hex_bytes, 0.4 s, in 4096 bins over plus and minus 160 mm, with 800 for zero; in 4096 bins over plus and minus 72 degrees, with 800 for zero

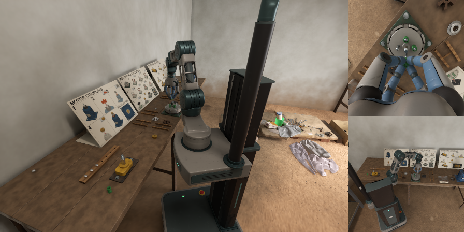R -21 496 1207, 0 100 0, -95 0 33, 10, tips 0 -14 156, 15 0 156, 0 15 156, -15 0 156. Base. Camera 617, 0 49 87, 100 1 0

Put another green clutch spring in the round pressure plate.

7FF805878800800800FFF8008008007F48007F780080080080D8067F7800800800
